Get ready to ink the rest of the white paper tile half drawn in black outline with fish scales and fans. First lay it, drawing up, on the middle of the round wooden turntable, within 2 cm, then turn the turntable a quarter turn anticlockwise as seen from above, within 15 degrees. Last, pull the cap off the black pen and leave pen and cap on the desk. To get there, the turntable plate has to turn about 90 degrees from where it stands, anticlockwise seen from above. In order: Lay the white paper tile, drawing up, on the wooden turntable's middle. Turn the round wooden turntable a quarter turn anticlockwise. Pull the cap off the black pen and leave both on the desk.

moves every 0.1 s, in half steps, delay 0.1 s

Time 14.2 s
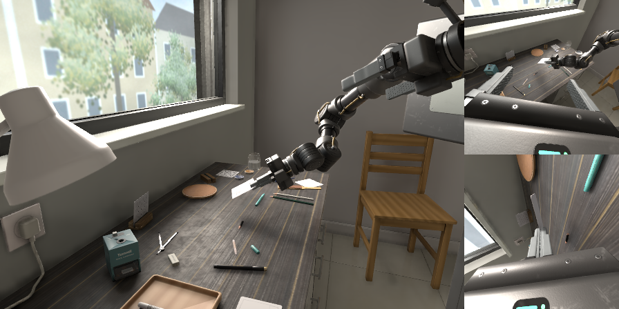C515 R512589482412548499548588500000e596537540 L560505385453541578588515545110e598444276

R406500578500518496500
R405500576498520496500
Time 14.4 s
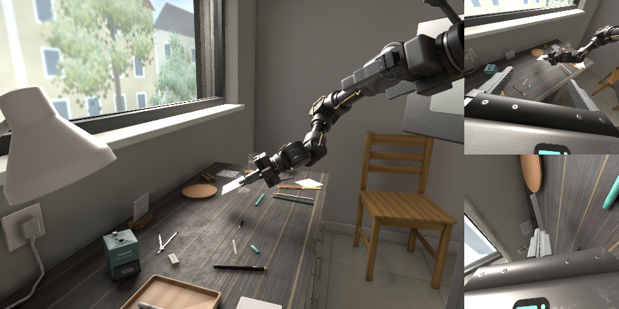C515 R502589489413549504549587497000e591532541 L560505385453541578588515545110e598444276

R407500577498518496500
R407502577501518497500
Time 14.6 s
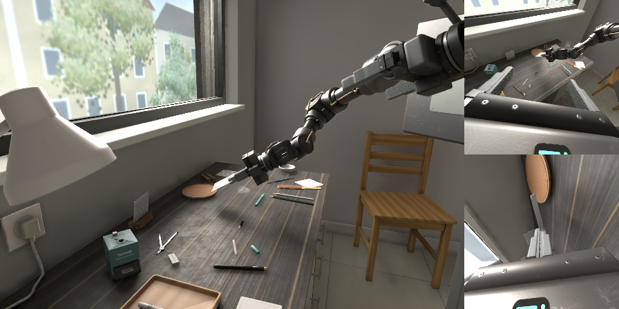C515 R493589497414550510549587494000e588529541 L560505385453541578588515545110e598444276

R412506572501516497500
R422518562501514497500
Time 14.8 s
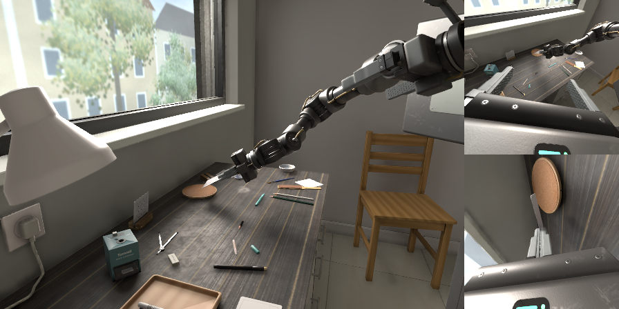C515 R484589504415550515549587491000e584528540 L560505385453541578588515545110e598444276

R436530550499510498500
R455540535499506498500
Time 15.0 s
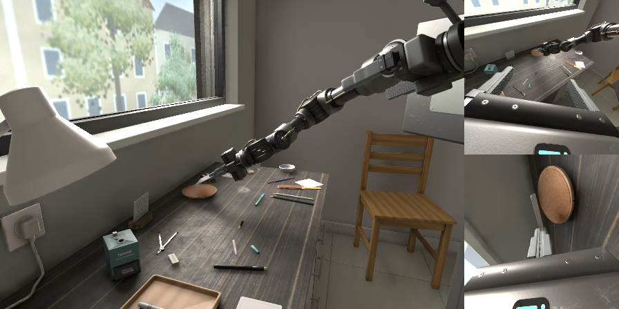C515 R476590511416551520549586488000e582531538 L560505385453541578588515545110e598444276

R471540522
R484532513
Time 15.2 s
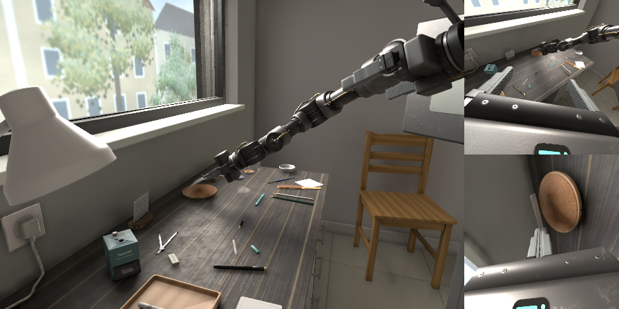C515 R471594515417551521549586487000e579534535 L560505385453541578588515545110e598444276

R492522506502500499500
hold
